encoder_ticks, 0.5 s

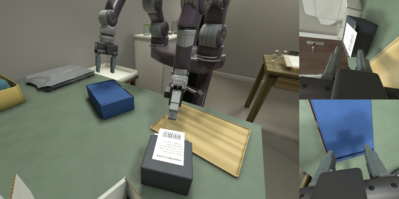R joints -14 32 5 103 5 26 -77, 511 -67 147, 24 10 -96, 97 -6 24, 60. L joints 4 10 78 91 32 -76 -88, 457 333 102, 78 57 -25, -18 -17 -97, 32. Torso joints 660. Base. Camera 760 574 379, -55 -66 -52, -78 63 2
1887,2409,2101,3219,2103,2340,1173,60,2095,2165,2940,3087,2413,1185,1045,32,660,0,0,2048

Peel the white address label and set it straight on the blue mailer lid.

1925,2406,2094,3205,2111,2356,1129,60,2115,2222,2936,3030,2405,1184,1027,32,660,0,0,2048
